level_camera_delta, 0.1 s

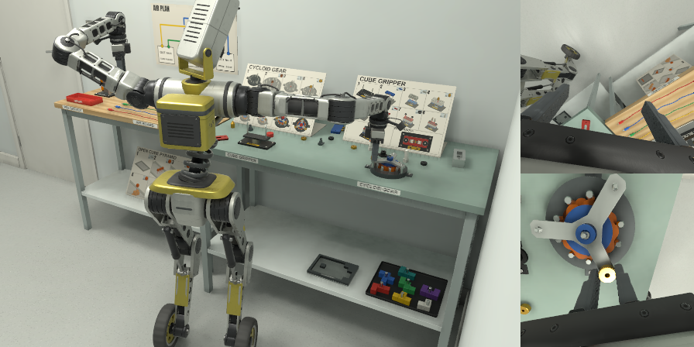R 434 714 1644, 0 100 0, -19 0 -98, 24. L -578 461 1951, 0 100 0, -19 0 98, 110. Base. Camera 778, 0 43 90, 100 0 0

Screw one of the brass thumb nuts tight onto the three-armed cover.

R500499500500557500477 L500500500 B500500500
